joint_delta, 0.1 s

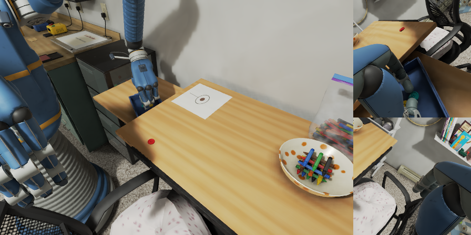R joints 140 3 51 112 88 50 -75, 597 61 1058, 0 0 -100, 100 0 0, 154, tips 26 -17 196, 37 167 199, 7 168 200, -22 168 194. L joints 118 25 -48 133 -71 75 -1, 332 529 791, 6 -3 -100, -92 39 -7, 5, tips 30 -52 176, 32 -96 179, 11 -70 109, -19 -67 97. Torso joints 255. Camera 1001 85 1371, -54 53 -65, 72 69 -4

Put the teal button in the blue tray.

R500500500500501500499500 L491509511497513501489496t501498499i500502499m500500499r500500500
